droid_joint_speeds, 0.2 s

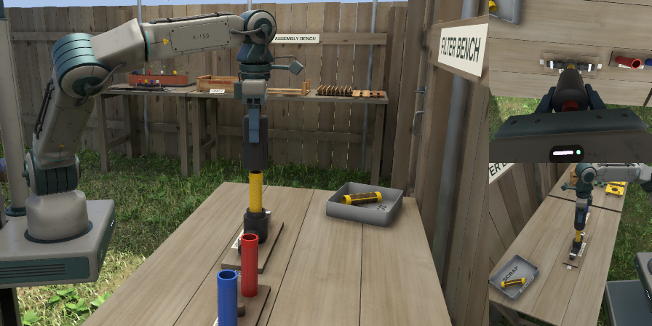R joints 67 45 89 79 -45 96 -152, 543 -171 272, 1 1 -100, -24 -97 -1, 55. Torso joints 427. Camera 381 -1138 479, 14 95 -27, 99 -14 0

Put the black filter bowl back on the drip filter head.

[0.06, 0.11, -0.09, 0.33, -0.08, -0.31, 0.10, 0.59, 0.000]
